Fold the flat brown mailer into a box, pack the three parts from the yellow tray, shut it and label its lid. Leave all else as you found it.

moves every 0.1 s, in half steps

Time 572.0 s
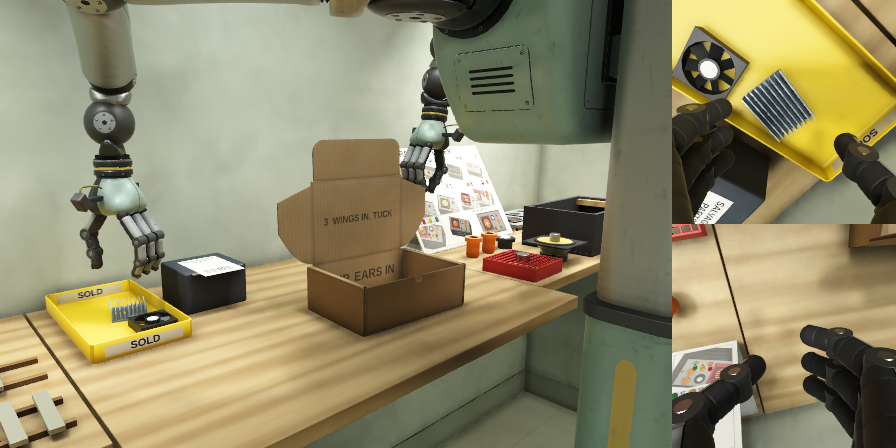C511 R548534544487599491421485440027t500476645i523521646m500521646r477522647e628439550 L407558460500600500406500535080t500550645i523452646m500452647r477452647e434457397

L493500495500584500500
L490504495500584500500
L492510494499584501500
L492512494499578501500
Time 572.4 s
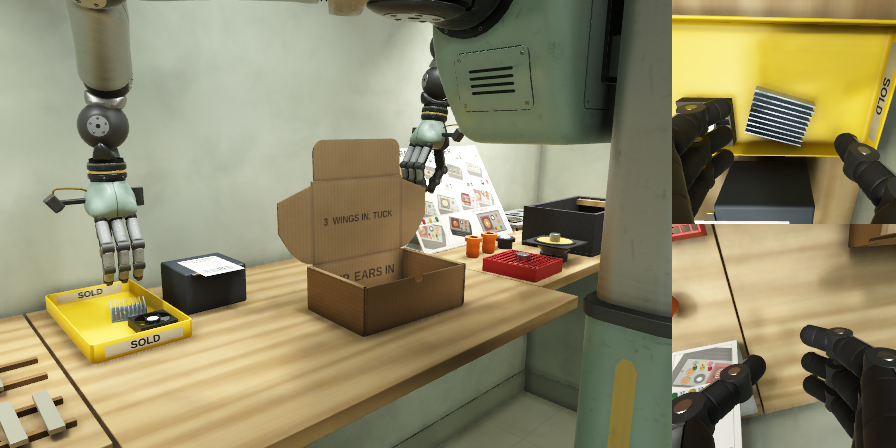C511 R548534544487599491421485440027t500476645i523521646m500521646r477522647e628439550 L405560459500600500438500579081t500550645i523452646m500452647r477452647e434456398

L494508497500548500500e501496513
L499502499500518500500e500494508
hold
hold
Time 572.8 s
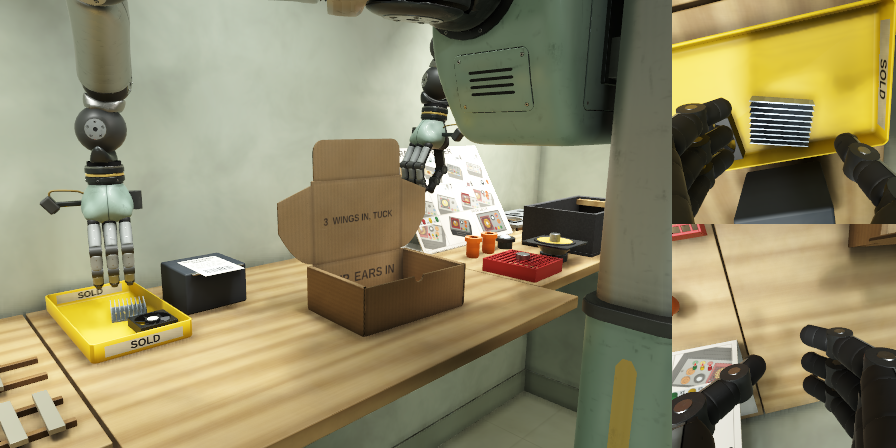C511 R548534544487599491421484440027t500476645i523521646m500521646r477522647e628439550 L404561459500600500457500590081t500550645i523452646m500452647r477452647e434455399

L507492499500464500500t500498500i500502500m500501500r500501500
L508486500500428500500t500497500
L510486502500416500500t500489500i500506500m500505500r500505500
L510490502500414500500t500498500i500502500m500503500r500503500
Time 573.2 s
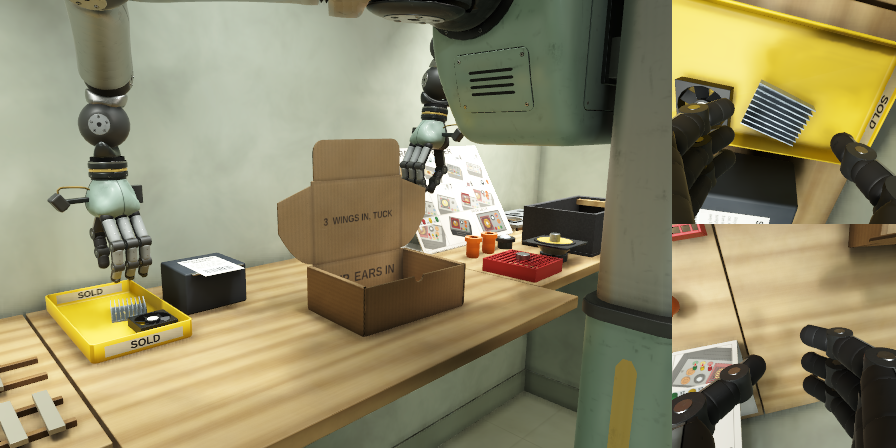C511 R548534544487599491421485440027t500476645i523521646m500521646r477522647e628439550 L405559460500600500419500559073t500545645i523455646m500454647r477454647e434456398

L510492502503414500500t500494500i500504500m500504500r500504500
L510496502503416500500t500486499i500508500m500508500r500508500e500508497
L511498501500414500500t500502500i500499500m500500499r500500499
L513502502499416499500m500498500r500498500
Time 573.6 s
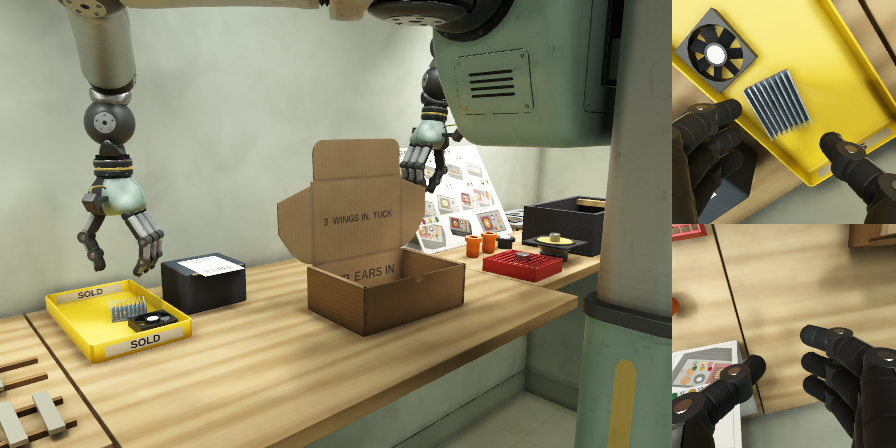C511 R548534544487599491421485440027t500476645i523521646m500521646r477522647e628440550 L407558460500600500400500500064t500540645i523458647m500458646r477458646e434458397

L514510503501414499500t500509500
L513514505501420499500
L508510500500450500500
L504502499500482500500
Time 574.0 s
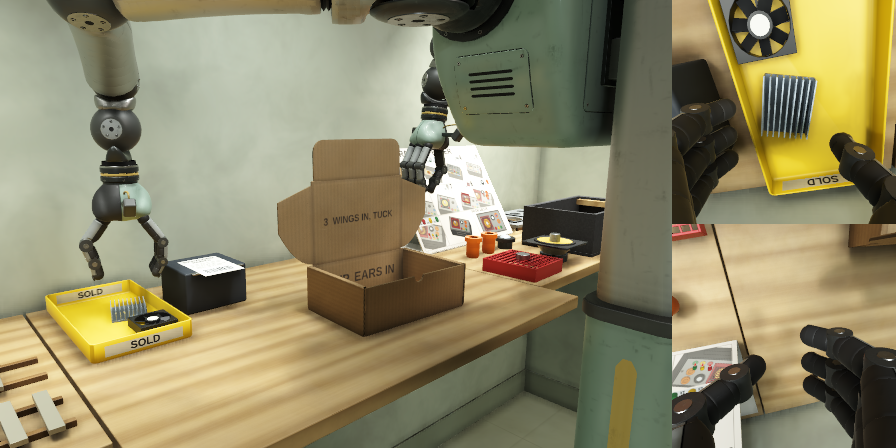C511 R548534544487599491421485440027t500476645i523521646m500521646r477522647e628440550 L409561461500600500411500455073t500546645i523455646m500455647r477455647e434462397

hold
hold
L499492499500536500500t500502500i500499500m500498500r500498500
L494486497500570500500t500504500i500496500m500496500r500496500
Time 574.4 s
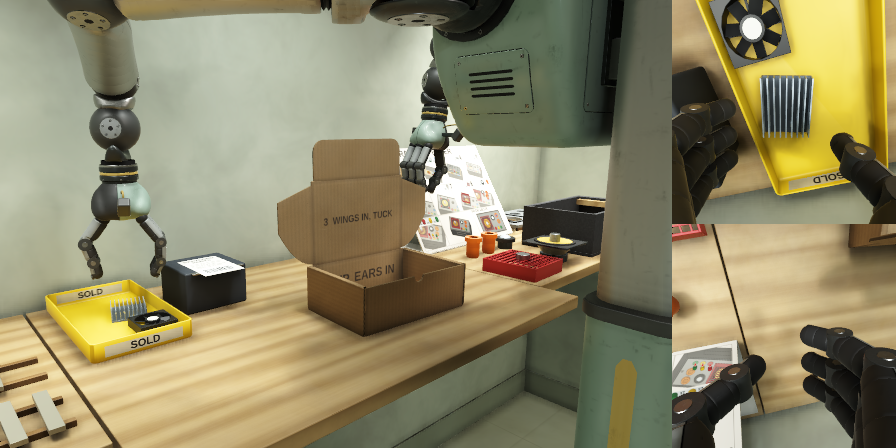C511 R548534544487599491421485440027t500476645i523521646m500521646r477522647e628440550 L409560461500600500404500471075t500547645i523455646m500455647r477455647e434462397

L493486495499584501500e499478511
L495488494499584501500e499476511
L496492496500584500500i500499500
L494496497500586500500
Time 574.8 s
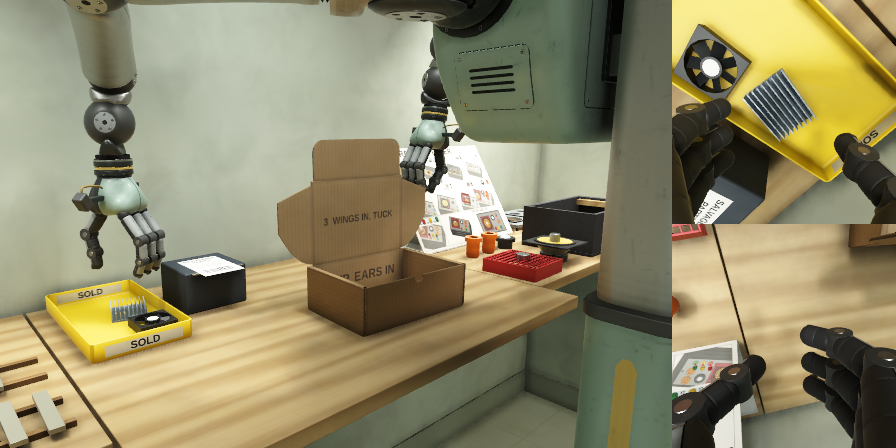C511 R548534544487599491421485440027t500476645i523521646m500521646r477522647e628439550 L407558460500600500406500533080t500550645i523452646m500452647r477452647e434457397

L492500494501586501500
L490502495501584501500
L490508492499584501500
L492514494499580501500
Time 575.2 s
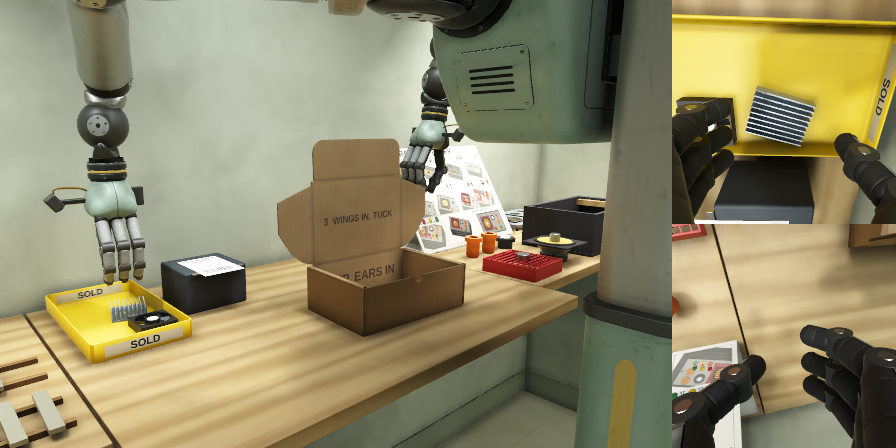C511 R548534544487599491421485440027t500476645i523521646m500521646r477522647e628439550 L405560459500600500444500583081t500550645i523452646m500452647r477452647e434455398

L494508497500548500500
hold
L501498499
hold
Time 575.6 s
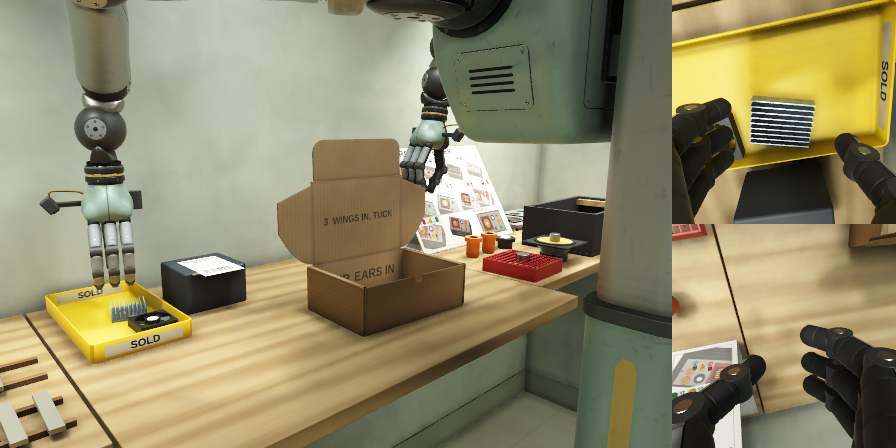C511 R548534544487599491421485440027t500476645i523521646m500521646r477522647e628439550 L404561459500600500456500590081t500550645i523452646m500452647r477452647e434455399

hold
hold
L506492500500466500500t500497500i500503500m500503500r500503500
L508486500500432500500t500493500e499502499
L510486502500418500500t500498500i500501500m500501500r500501500e500502503
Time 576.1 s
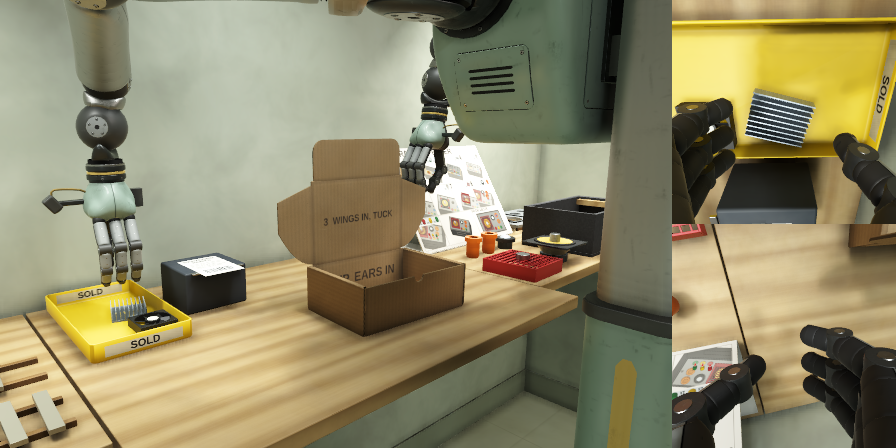C511 R548534544487599491421485440027t500476645i523521646m500521646r477522647e628439550 L405560459500600500435500576077t500548645i523453646m500453647r477453647e434456398

L510488502500416500500t500499500i500502500m500501500r500501500
L510492502501416499500t500490500i500506500m500506500r500506500
L510496502501416499500t500501500i500501500m500501500r500501500
L511500503500416500500t500497500i500502500m500503500r500503500
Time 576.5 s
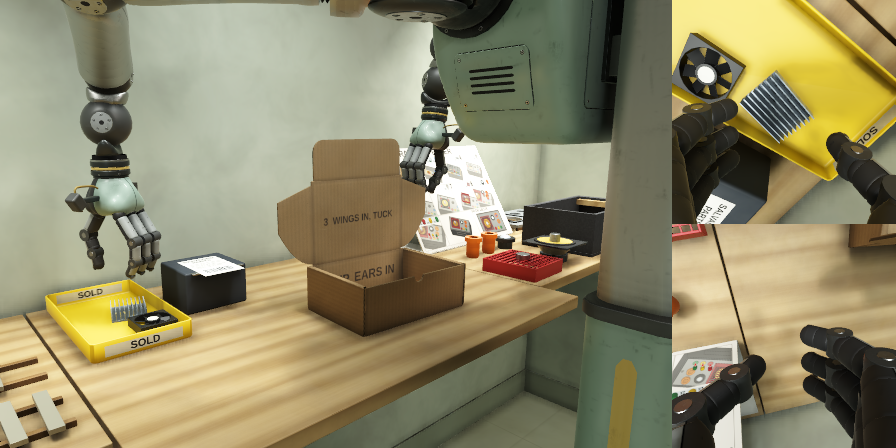C511 R548534544487599491421485440027t500476645i523521646m500521646r477522647e628439550 L406558460500600501403500524068t500543645i523457646m500457647r477457647e434458397

L513504502500416500500t500504500i500498500m500498500r500498500
L513510505500418500500
L513514502500422500500e499512511
L508508500500450500500e500508508
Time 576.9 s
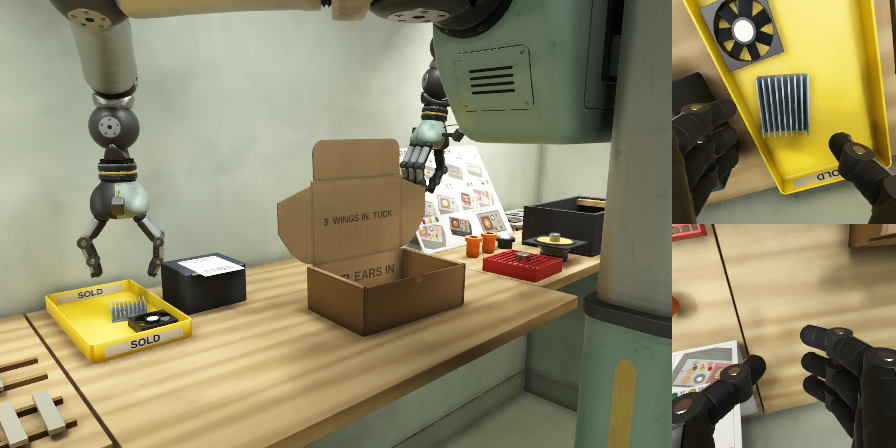C511 R548534544487599491421485440027t500476645i523521646m500521646r477522647e628439550 L409561461500600500407500464073t500546645i523455647m500455647r477455647e434461397

L503500500e501506507
Le503502506
L501498499
L503500497500506500500t500502500i500498500m500498500r500498500
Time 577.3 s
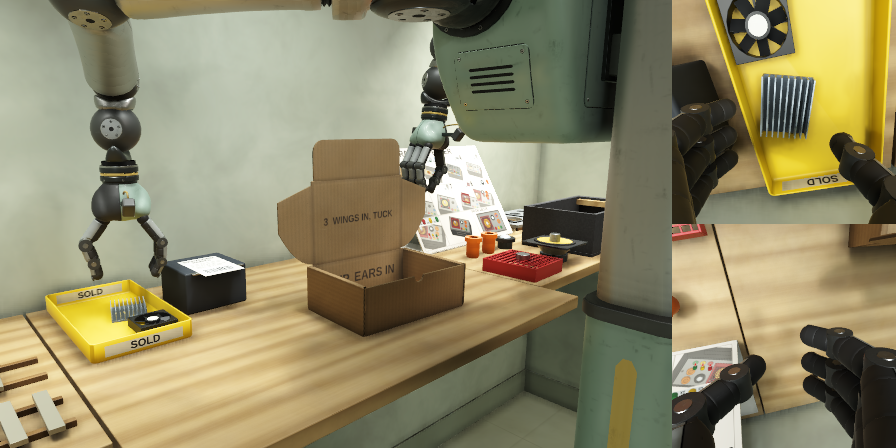C511 R548534544487599491421485440027t500476645i523521646m500521646r477522647e628439550 L409561461500600500410500457073t500546645i523455646m500455647r477455647e434461397

L499492499500534500500t500504500i500496500m500496500r500496500
L494486497500566500500m500497500r500497500
L494486497500582500500
L496488496500584500500
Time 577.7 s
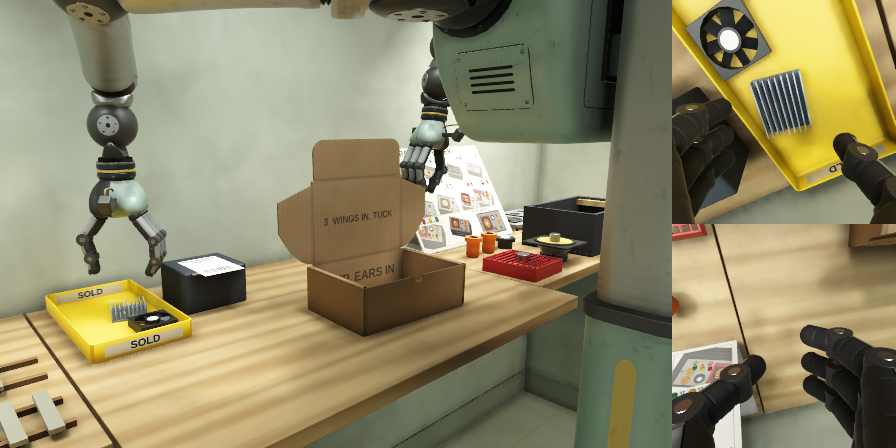C511 R548534544487599491421485440027t500476645i523521646m500521646r477522647e628439550 L408559461500600500400500496079t500549645i523452647m500452647r477452647e434459397

L493490495501584501500
L493496495500584500500e499480511
L493500495499584501500e501482516
L492502497499584501500
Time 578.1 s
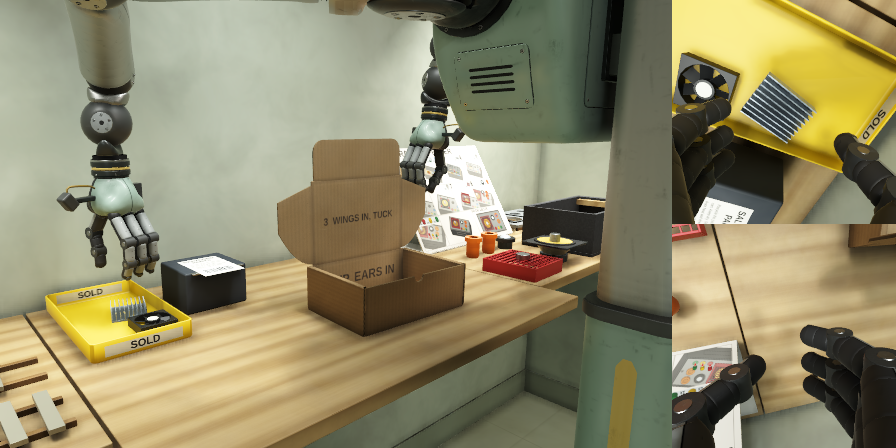C511 R548534544487599491421485440027t500476645i523521646m500521646r477522647e628439550 L406558460500600500413500549080t500550645i523452647m500452647r477452647e434456398

L490510495500584500500
L490514495500578500500
L496510496501550501500
hold
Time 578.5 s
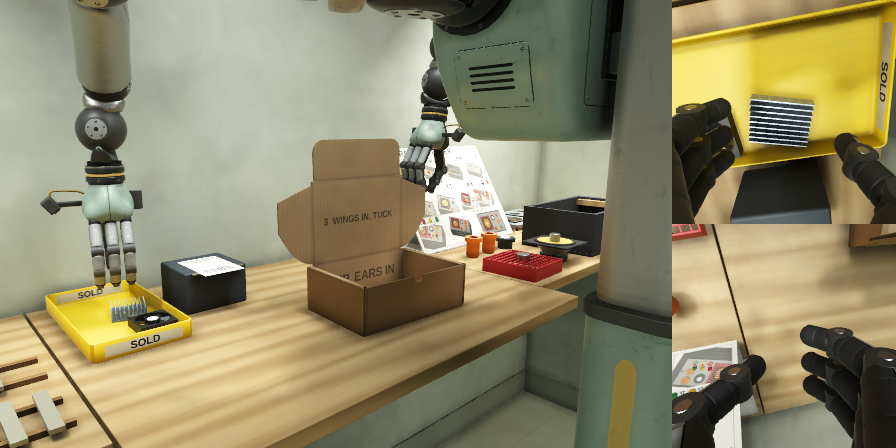C511 R548534544487599491421485440027t500476645i523521646m500521646r477522647e628439550 L404561459501600500454501589080t500550645i523452647m500452647r477452647e434455399

hold
hold
L504492499500464500500t500497500i500503500m500503500r500503500
L508486500500430500500t500493500
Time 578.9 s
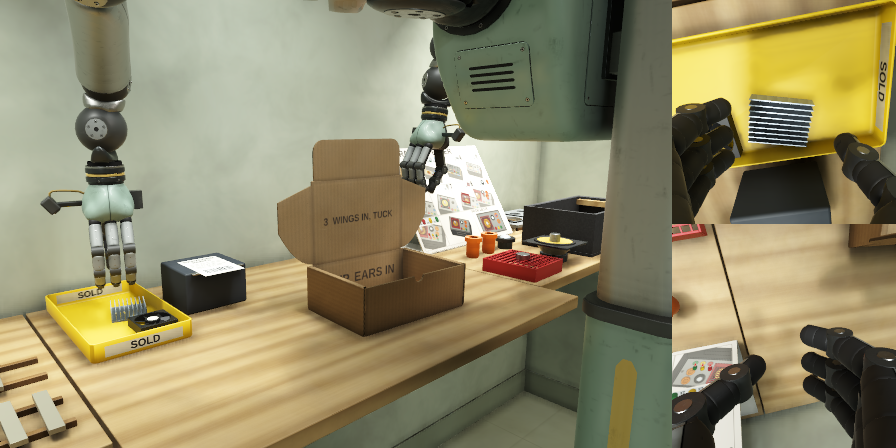C511 R548534544487599491421485440027t500476645i523521646m500521646r477522647e628439550 L404560459500600500448500585079t500549645i523452646m500452647r477452647e434455399

L510486502500418500500t500498500i500501500m500501500r500501500
L510490502500418500500t500498500i500502500m500501500r500501500
L510492502501416499500t500492499i500505500m500505500r500505500
Re497500500 L511496501501416499500t500501500i500501500m500501500r500501500e500506503
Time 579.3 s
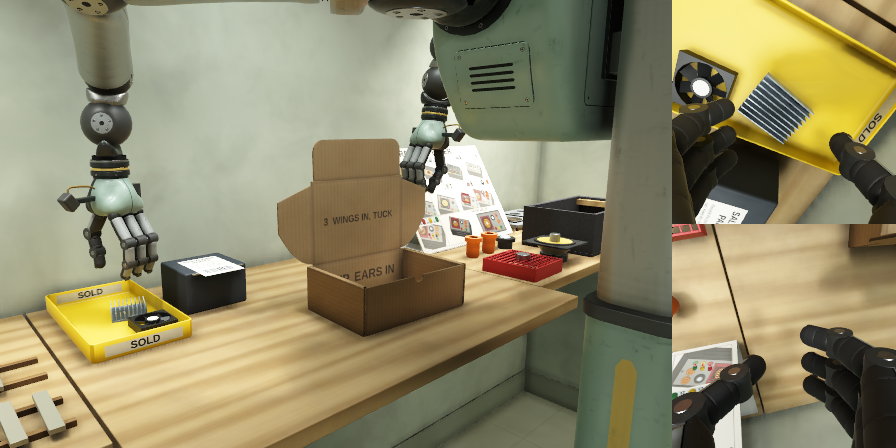C511 R548534544487599491421484440027t500476645i523521646m500521646r477522647e628439550 L406558460500600500408500539072t500545645i523455646m500455647r477455647e434458397

L511498501500416500500t500494500i500504500m500504500r500504500
L511502503500416500500t500504500i500499500m500498500r500498500
L513510502501416499500
L511514501501422499500i500498500m500498500r500498500
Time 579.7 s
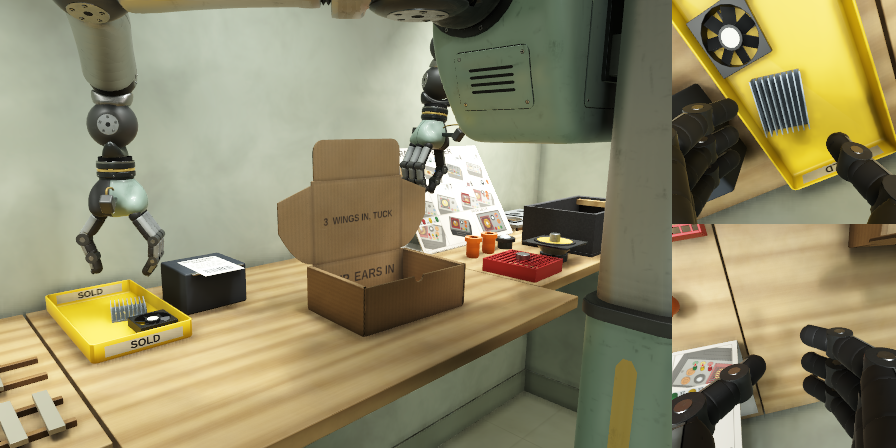C511 R548534544487599491421484440027t500476645i523521646m500521646r477522647e628439550 L408559461500600500403500477071t500544645i523456647m500456647r477456647e434460397

L508510500500452500500
L504502499500484500500
L503498500500498500500
hold
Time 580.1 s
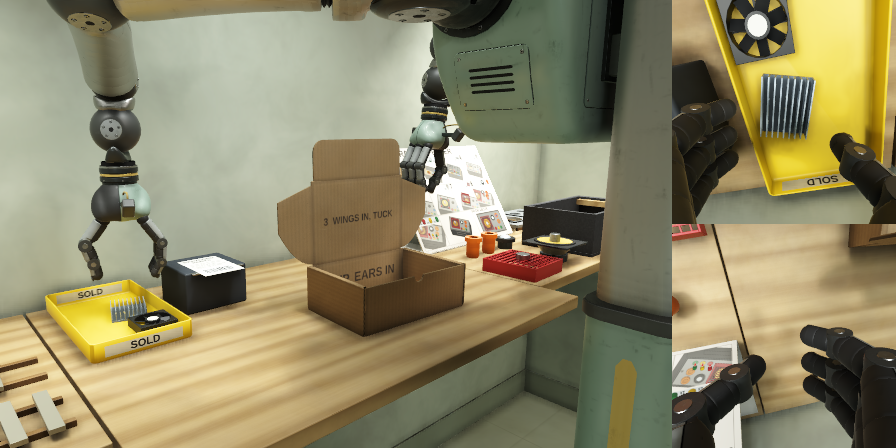C511 R548534544487599491421485440027t500476645i523521646m500521646r477522647e628439550 L409561461500600500410500457073t500546645i523455646m500455647r477455647e434462397

L501496499500506500500t500502500i500498500m500498500r500498500
L499492496500536500500t500504500i500496500m500496500r500496500
L496488496500566500500
L494486497500580500500e502480509
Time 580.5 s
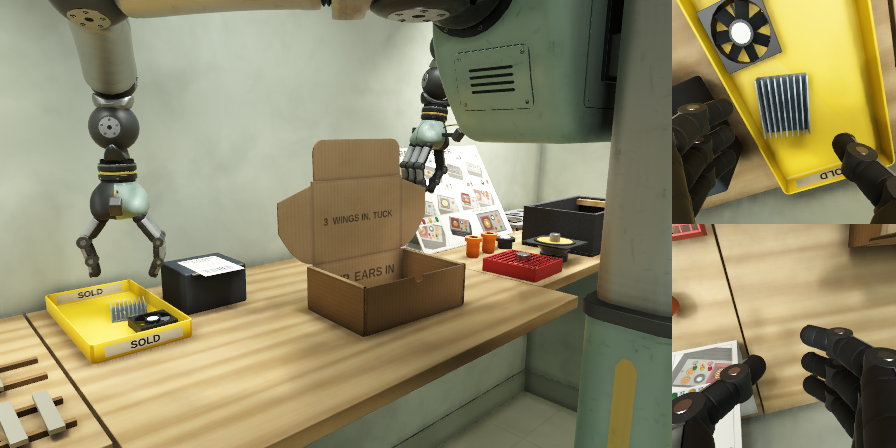C511 R548534544487599491421485440027t500476645i523521646m500521646r477522647e628439550 L408560461500600500402500481079t500549645i523453647m500453647r477453647e434461397

L494488497500582500500e498480510
L494492497499584501500e499486511
L495494494499584501500e500490508
L492498494500584500500e500490508
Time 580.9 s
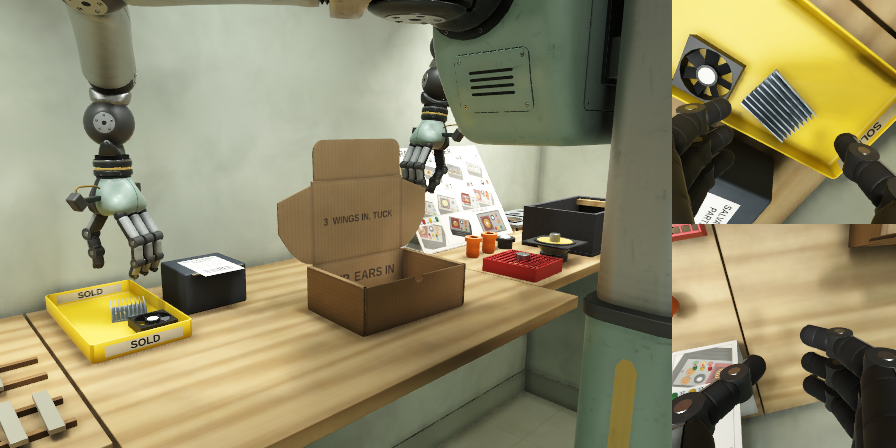C511 R548534544487599491421485440027t500476645i523521646m500521646r477522647e628439550 L407558460500600500406500535080t500550645i523452647m500452647r477452647e434457397

L492504494500584500500e501486513
L490510495501584501500
L490512495501578501500
L496508496499548501500
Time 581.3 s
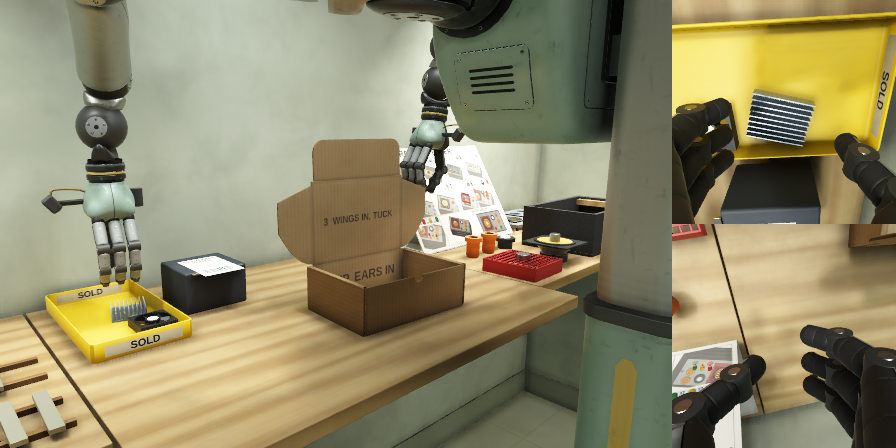C511 R548534544487599491421484440027t500476645i523521646m500521646r477522647e628439550 L404560459500600500444500583080t500550645i523452646m500452647r477452647e434455399

hold
L501498499500502500500
L501498499
hold
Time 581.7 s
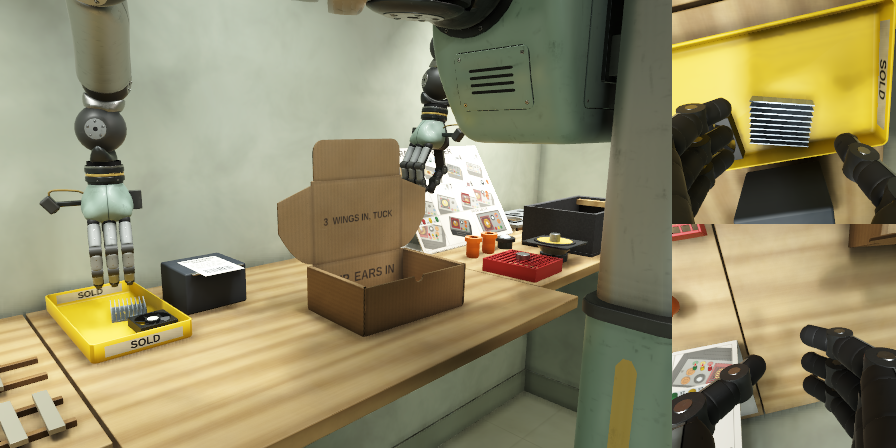C511 R548534544487599491421485440027t500476645i523521646m500521646r477522647e628439550 L404561459500600500457500590080t500550645i523452646m500452647r477452647e434455399

hold
hold
L506492500500466500500t500497500i500503500m500503500r500503500
L508486500500430500500t500493500m500502500r500502500
L511486501500416500500t500497500i500501500m500501500r500501500
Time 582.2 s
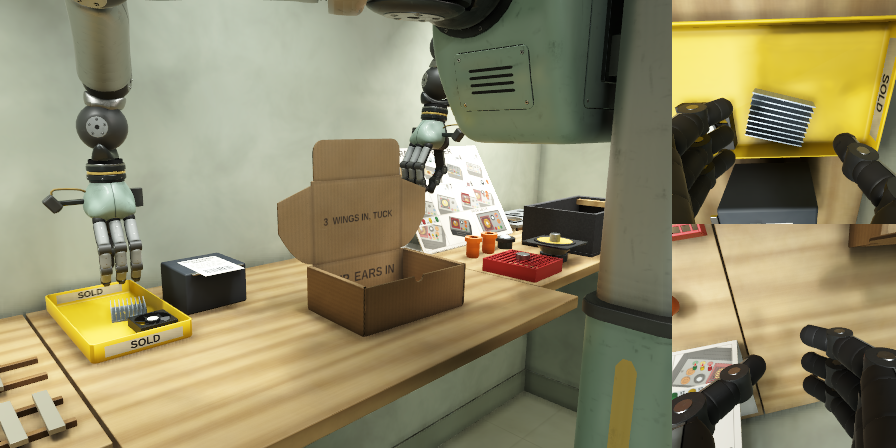C511 R548534544487599491421484440027t500476645i523521646m500521646r477522647e628439550 L405560460500600500436500577077t500548645i523453646m500453647r477453647e434456398

L511490501500416500500i500501500m500501500r500501500
L510494502500416500500t500493500i500505500m500505500r500505500
L508494503501416499500t500502500i500501500m500501500r500501500
L510498502501414499500t500497500i500503500m500503500r500503500
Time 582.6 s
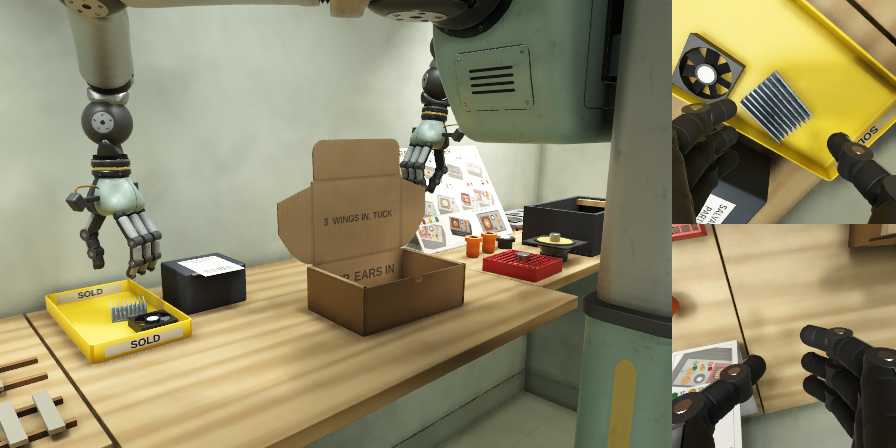C511 R548534544487599491421484440027t500476645i523521646m500521646r477522647e628439550 L406558460500600500403500524070t500544645i523456646m500456647r477456647e434458397

L513504502500418500500t500503500i500499500m500499500r500499500e500512506
L515510502500416500500e503510506
L513512505500422500500
L507508502500452500500
